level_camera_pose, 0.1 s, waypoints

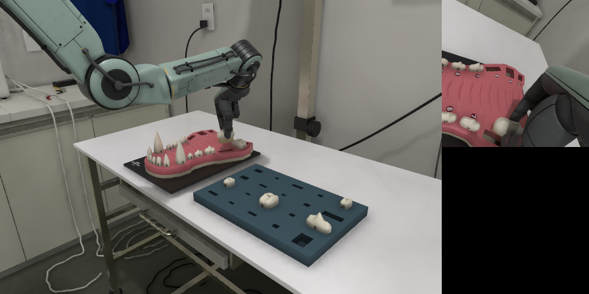R 6 342 969, 0 100 0, -26 0 97, 9, tips 20 36 148, 21 74 150, 8 54 76, -13 51 67. Camera 1209, -1 38 93, 100 3 0
R501585492500600500474500597009t500500500i500500500m500500500r500500500

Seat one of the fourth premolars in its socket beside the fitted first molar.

R501586492500600500474500597000t501510497i501491497m500499501r500499500
